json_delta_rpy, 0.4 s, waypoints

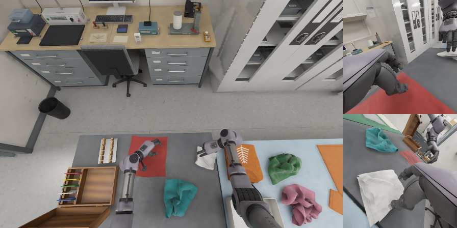R 344 -247 849, -2 9 -100, -25 96 9, 72, tips 14 12 124, 25 95 127, 5 104 125, -11 41 66, -27 38 60. L 374 82 890, 8 -47 -88, -86 42 -30, 43, tips 15 -18 124, 23 -76 125, 5 -76 125, -11 -40 66, -27 -37 59. Base. Camera 220 -2 1777, 41 -1 -91, -3 -100 0

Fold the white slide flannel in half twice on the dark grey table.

{"right": {"position": {"x": -6.0, "y": -5.5, "z": -5.7}, "rotation": {"roll": -1.9, "pitch": -0.9, "yaw": -1.3}, "grip": 0.77, "thumb": {"thumb_x": 0.1, "thumb_y": 0.4, "thumb_z": 0.2}, "index": {"index_x": 0.1, "index_y": 3.7, "index_z": 0.0}, "middle": {"middle_x": 0.0, "middle_y": 0.3, "middle_z": 0.7}, "ring": {"ring_x": -0.1, "ring_y": 0.0, "ring_z": -0.7}, "little": {"little_x": -0.1, "little_y": -0.3, "little_z": -0.1}}, "left": {"position": {"x": -0.1, "y": 0.0, "z": -0.1}, "rotation": {"roll": -0.1, "pitch": 0.1, "yaw": 0.0}, "thumb": {"thumb_x": 0.1, "thumb_y": -0.1, "thumb_z": 0.0}, "index": {"index_x": 0.4, "index_y": 0.0, "index_z": 0.0}, "middle": {"middle_x": 0.0, "middle_y": -0.1, "middle_z": 0.0}, "ring": {"ring_x": -0.3, "ring_y": 0.4, "ring_z": -0.4}, "little": {"little_x": -0.3, "little_y": 0.1, "little_z": 0.1}}, "base": {"forward": 0.0, "left": -0.1, "turn_left": 0.0}}
